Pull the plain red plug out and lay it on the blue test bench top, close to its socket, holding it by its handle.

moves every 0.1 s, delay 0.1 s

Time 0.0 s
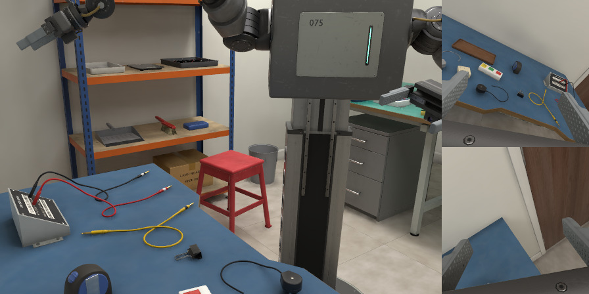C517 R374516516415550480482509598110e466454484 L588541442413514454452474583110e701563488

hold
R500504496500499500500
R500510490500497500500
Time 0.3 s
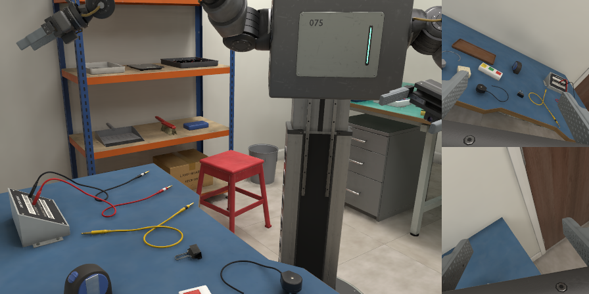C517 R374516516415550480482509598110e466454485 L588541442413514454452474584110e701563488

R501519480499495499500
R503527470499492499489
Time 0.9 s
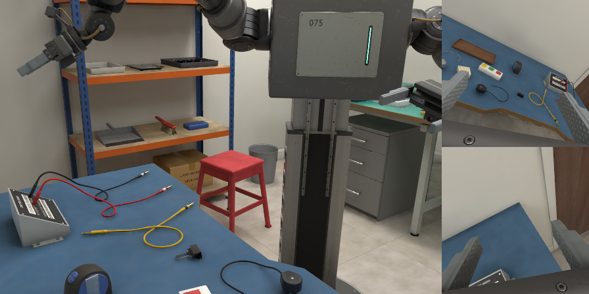C517 R378532499420551467468509594085e465462479 L588541442413514454451474583110e701563488

R522536463501490499500
R524536464502491499485e513522482
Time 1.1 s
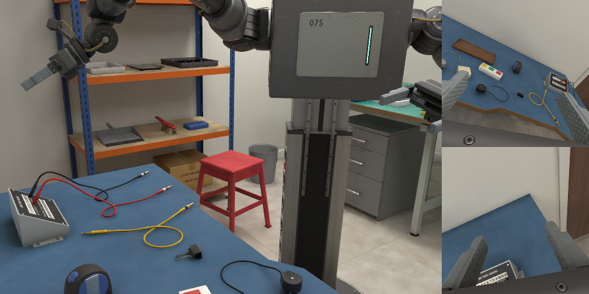C517 R382539492423551462461509592071e466467476 L588541442413514454451474583110e701563488

R525536466502492499500e517524480
R526537467503492498485
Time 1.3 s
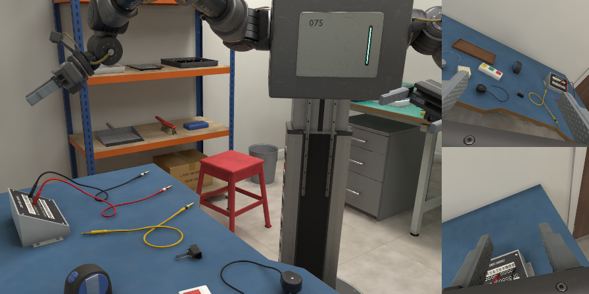C517 R387546484426552458456508589056e469472472 L588541442413514454451474583110e701563488

R526538469503493498500
R526540470504493498492
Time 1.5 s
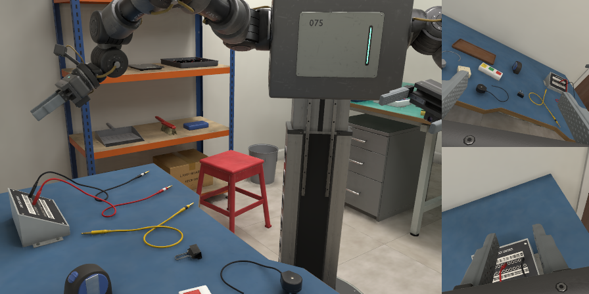C517 R392554478429554455451507587042e473477468 L588541442413514454451474583110e701563488

R523542473505494499500
R518543476506496498500
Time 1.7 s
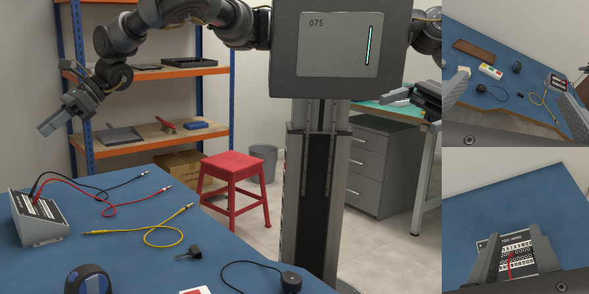C517 R397562472432556454447505585034e478485463 L588541442413514454451474583110e701563488

R511538482505498499500e529537486
R505530489504500499500
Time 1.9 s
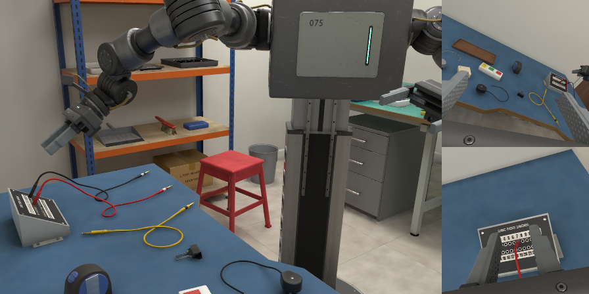C517 R401571467434559454445502583034e486494459 L588541442413514454451474583110e701563488

R501519495
R499508499501501500500
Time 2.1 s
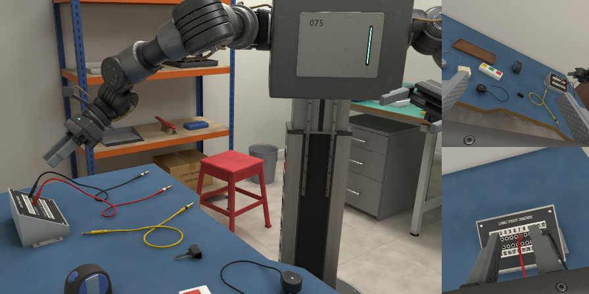C517 R401576465434560456445501583034e490500457 L588541442413514454451474583110e701563488

hold
R500499500
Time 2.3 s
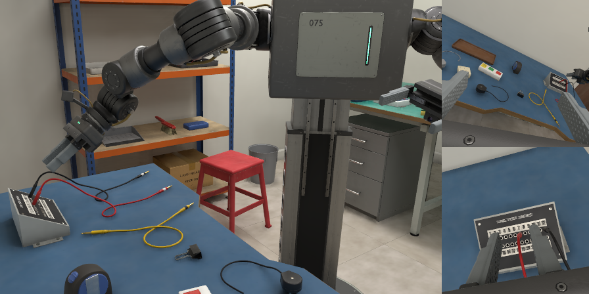C517 R401578465433560456445500584034e491502457 L588541442413514454451474583110e701563488

hold
hold
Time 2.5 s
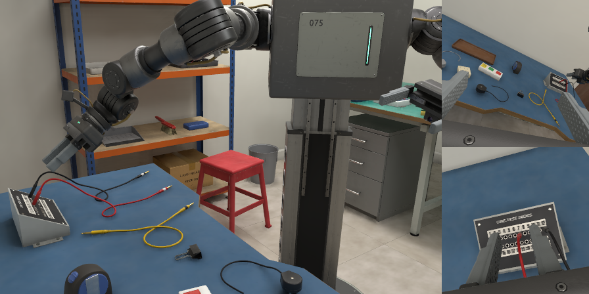C517 R401577465433560457445500584034e491502456 L588541442413514454451474583110e701563488

R497506499
R494513496500500500495
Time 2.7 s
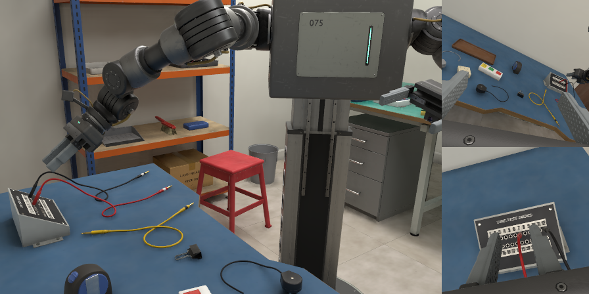C517 R401578465433560457445500584034e491502456 L588541442413514454451474583110e701563488

R490521494
R488525492500500500486
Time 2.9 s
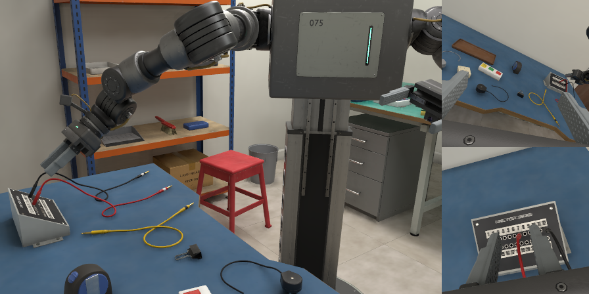C517 R400581464433560456445500584032e491504456 L588541442413514454451474583110e701563488

R488526493
R489523493
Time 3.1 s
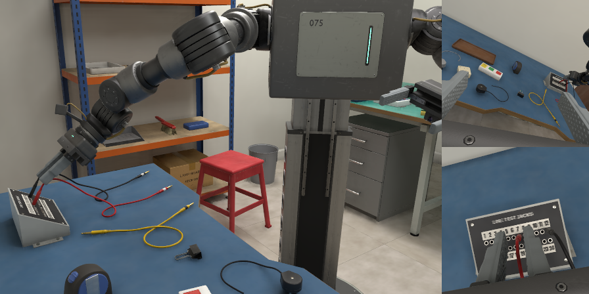C517 R397586462433561456445500584020e490509457 L588541442413514454451474583110e701563488

R492517495
R494513496
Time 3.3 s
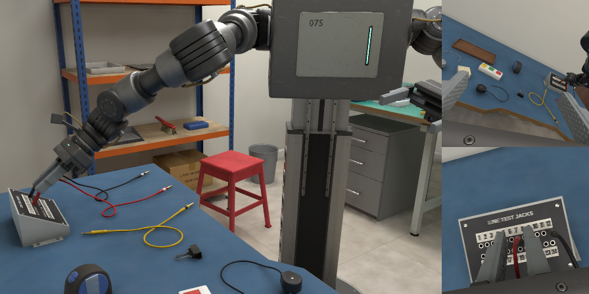C517 R395591461433561457445500584020e489513457 L588541442413514454451474583110e701563488

R495510497
R496509498
